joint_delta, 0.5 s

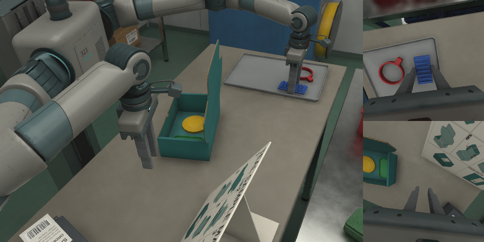R joints 116 70 -93 130 -70 100 -120, 419 -359 1021, 0 0 -100, 2 -100 0, 30. L joints 95 21 -103 54 100 -83 15, 786 206 869, 0 0 -100, -30 -95 0, 51. Torso joints 618. Base. Camera 671 -864 1580, -23 74 -64, 97 22 -10

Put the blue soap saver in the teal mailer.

R501500500500501501500500 L586576499709525472657492 B500500500
